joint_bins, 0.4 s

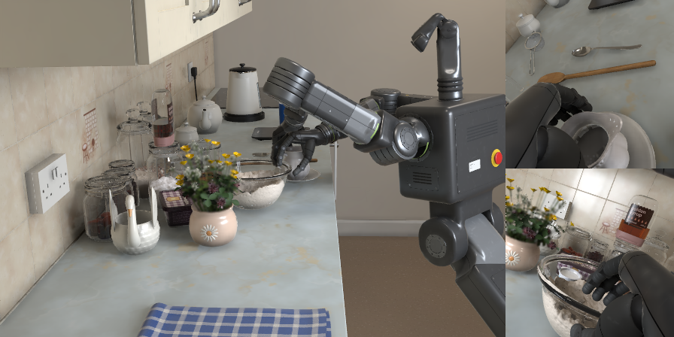R joints 98 -12 -90 100 -152 36 -93, 285 357 1013, -6 64 -77, 41 72 56, 37, tips 15 21 124, 21 73 126, 4 73 125, -13 73 121, -27 76 109. L joints -17 125 28 131 89 -37 64, 420 194 991, -3 -24 -97, -99 17 -1, 82, tips 15 2 124, 21 -95 126, 4 -95 126, -12 -95 122, -28 -96 106. Torso joints 221. Camera -935 1478 1493, 74 -61 -28, -64 -77 -3

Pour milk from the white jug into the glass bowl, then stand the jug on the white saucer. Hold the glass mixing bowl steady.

137 136 133 137 138 130 127 99 128 128 128 128 128 128 128 128 128 128 128 128 128 128 128 138 127 134 119 156 117 106 216 128 128 128 128 128 128 128 128 128 128 128 128 128 128 128 128
